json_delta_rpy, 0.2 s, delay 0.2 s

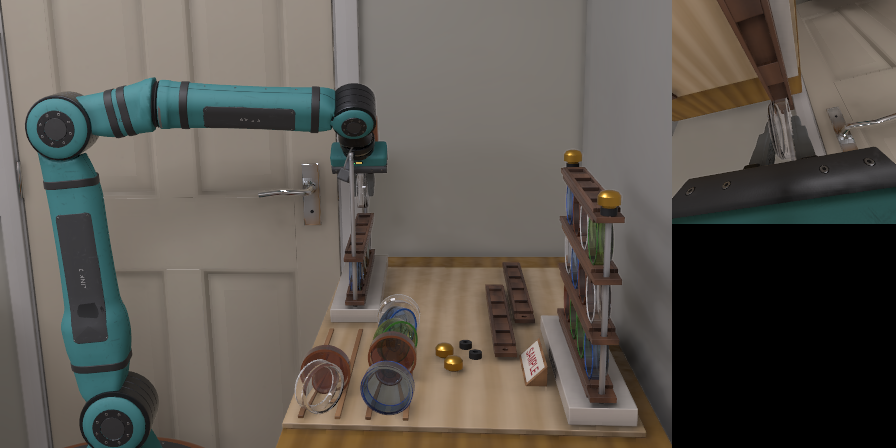R 499 308 200, -12 59 -80, -98 -21 0, 22. Camera 1047 -1423 560, -32 92 -23, 95 33 -3

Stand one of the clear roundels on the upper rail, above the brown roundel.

{"arm": {"position": {"x": 0.4, "y": 0.7, "z": -0.5}, "grip": 0.00}}
